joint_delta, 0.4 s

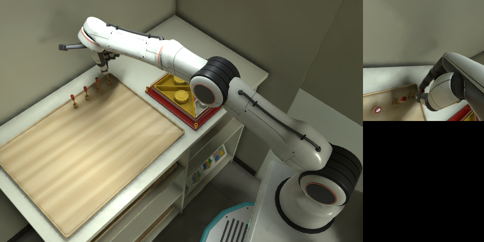R joints 12 67 38 -51 68 44, 859 -260 95, -5 2 -100, 46 -89 -5, 0, tips 22 52 176, 23 80 178, 9 63 93, -14 58 82, -30 58 75. Torso joints 530. Base. Camera 277 496 1044, 19 -55 -81, -92 -38 4

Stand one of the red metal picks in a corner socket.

R515382626503487503501t501509497i501491497m500501496r500502498l500502498
